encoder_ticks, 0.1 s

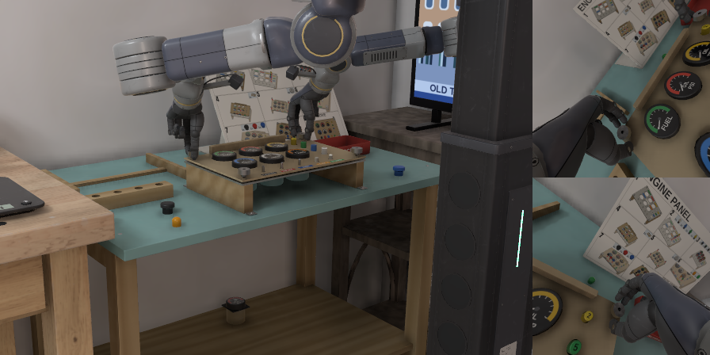R joints 38 80 -99 90 44 -65 71, 578 -158 92, 0 0 -100, 99 -12 0, 32, tips 15 23 124, 23 70 125, 7 71 126, -10 40 66, -21 39 60. L joints 46 78 -97 86 66 -47 22, 576 163 90, -1 0 -100, -90 43 1, 32, tips 15 -23 124, 23 -70 125, 6 -71 125, -10 -40 65, -22 -39 59. Torso joints 574. Base. Camera -844 1020 500, 77 -58 -27, -60 -80 1
2485,2953,920,3076,2547,1303,2856,32,15,23,124,23,70,125,7,71,126,-10,40,66,-21,39,60,2576,2941,941,3032,2797,1510,2298,32,15,-23,124,23,-70,125,6,-71,125,-10,-40,65,-22,-39,59,574,0,0,2048

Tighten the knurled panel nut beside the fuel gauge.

2539,2983,895,3063,2680,1475,2588,33,15,23,124,23,70,125,7,71,126,-10,40,66,-21,39,60,2539,2931,944,3071,2607,1393,2643,32,16,-23,124,23,-70,125,6,-71,125,-10,-40,66,-21,-39,59,574,0,0,2048
